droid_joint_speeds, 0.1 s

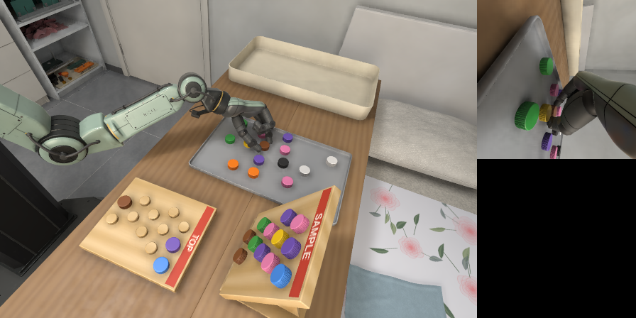R joints -46 24 85 -27 -56 -32, 654 432 21, 69 -30 -65, 43 90 3, 14, tips 19 33 149, 20 80 150, 8 52 89, -13 49 80. Torso joints 492. Base. Camera 768 -104 574, -21 61 -76, 92 39 5

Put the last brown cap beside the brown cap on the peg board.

[0.00, 0.00, 0.00, 0.00, 0.00, 0.00, 1.00, 0.009, 0.058, -0.010, 0.010, -0.047, -0.010, 0.002, -0.006, -0.028, 0.000, 0.000, -0.016, 0.000, 0.000, 0.000, 0.00]
